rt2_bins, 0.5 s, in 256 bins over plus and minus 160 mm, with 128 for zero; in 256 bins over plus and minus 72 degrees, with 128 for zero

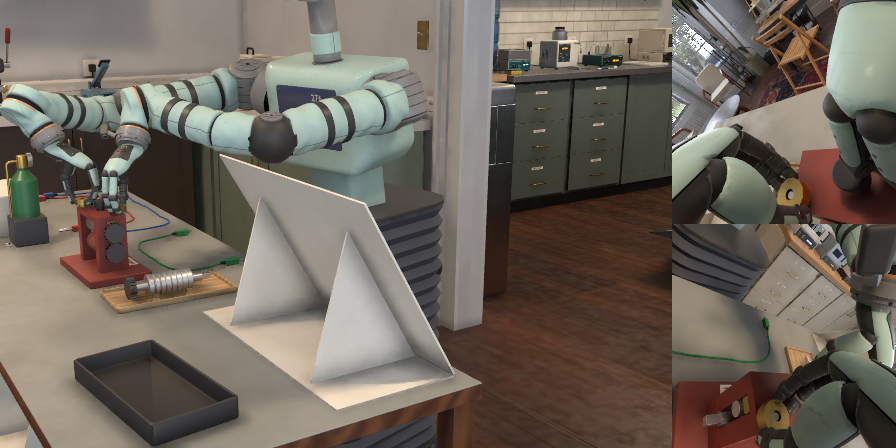R 577 -133 137, 0 0 -100, -52 86 0, 20, tips 13 23 104, 19 56 105, 4 55 104. L 560 -28 138, 1 -1 -100, -83 -56 0, 21, tips 12 -22 104, 18 -55 106, 3 -55 106. Base. Camera 1356 1342 496, -68 -68 -25, -71 71 0

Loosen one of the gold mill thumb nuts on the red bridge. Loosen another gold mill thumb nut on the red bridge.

0 128 127 128 127 128 76 172 128 112 132 129 140 131 128 134 129 128 128 128 128 129 78 173 125 141 130 128 120 129 127 123 129 128 128 128
